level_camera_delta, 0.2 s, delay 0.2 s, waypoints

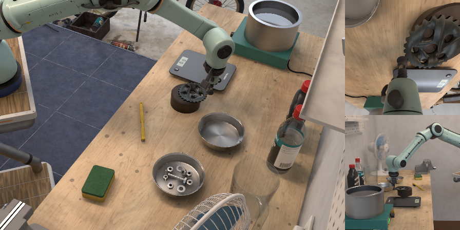R 201 924 1030, 0 100 0, -98 0 18, 40. Camera 971, 6 71 70, 100 -8 0

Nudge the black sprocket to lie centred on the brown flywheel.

R482500498500500500500
